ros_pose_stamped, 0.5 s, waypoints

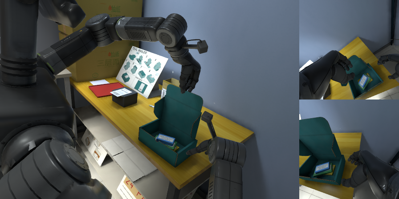R 531 -158 112, -3 68 -73, 100 0 -4, 64, tips 15 8 124, 21 87 125, 4 86 125, -12 87 121, -27 90 109. L 539 -50 305, 0 0 -100, -100 -7 0, 15, tips 15 -29 125, 21 -60 126, 4 -57 126, -12 -59 122, -27 -59 109. Base. Camera 46 -464 549, 56 71 -43, 81 -58 10
right_pose: {position: {x: 0.5314, y: -0.1578, z: 0.1122}, orientation: {x: -0.662, y: -0.653, z: -0.244, w: 0.274}}
right_gripper: {position: 0.0639}
right_thumb: {thumb_x: 0.0149, thumb_y: 0.0076, thumb_z: 0.1243}
right_index: {index_x: 0.0214, index_y: 0.0866, index_z: 0.1255}
right_middle: {middle_x: 0.0044, middle_y: 0.0863, middle_z: 0.1248}
right_ring: {ring_x: -0.0122, ring_y: 0.0869, ring_z: 0.1213}
right_little: {little_x: -0.0274, little_y: 0.0895, little_z: 0.1089}
left_pose: {position: {x: 0.5389, y: -0.0498, z: 0.3050}, orientation: {x: -0.730, y: 0.683, z: 0.001, w: 0.001}}
left_gripper: {position: 0.0148}
left_thumb: {thumb_x: 0.0154, thumb_y: -0.0286, thumb_z: 0.1248}
left_index: {index_x: 0.0207, index_y: -0.0598, index_z: 0.1258}
left_middle: {middle_x: 0.0037, middle_y: -0.0569, middle_z: 0.1258}
left_ring: {ring_x: -0.0122, ring_y: -0.0595, ring_z: 0.1218}
left_little: {little_x: -0.0272, little_y: -0.0592, little_z: 0.1090}
base: {forward: 0.0000, left: 0.0000, turn_left: 0.000}

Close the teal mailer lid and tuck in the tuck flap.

right_pose: {position: {x: 0.5333, y: -0.1564, z: 0.1113}, orientation: {x: -0.663, y: -0.653, z: -0.244, w: 0.274}}
right_gripper: {position: 0.0643}
right_thumb: {thumb_x: 0.0148, thumb_y: 0.0075, thumb_z: 0.1242}
right_index: {index_x: 0.0214, index_y: 0.0867, index_z: 0.1255}
right_middle: {middle_x: 0.0044, middle_y: 0.0865, middle_z: 0.1248}
right_ring: {ring_x: -0.0121, ring_y: 0.0876, ring_z: 0.1212}
left_pose: {position: {x: 0.5413, y: -0.0481, z: 0.3036}, orientation: {x: -0.731, y: 0.683, z: 0.001, w: 0.000}}
left_gripper: {position: 0.0000}
left_thumb: {thumb_x: 0.0155, thumb_y: -0.0411, thumb_z: 0.1247}
left_index: {index_x: 0.0207, index_y: -0.0510, index_z: 0.1248}
left_middle: {middle_x: 0.0039, middle_y: -0.0501, middle_z: 0.1249}
left_ring: {ring_x: -0.0122, ring_y: -0.0513, ring_z: 0.1218}
left_little: {little_x: -0.0272, little_y: -0.0527, little_z: 0.1090}
base: {forward: -0.0120, left: -0.0266, turn_left: 0.081}
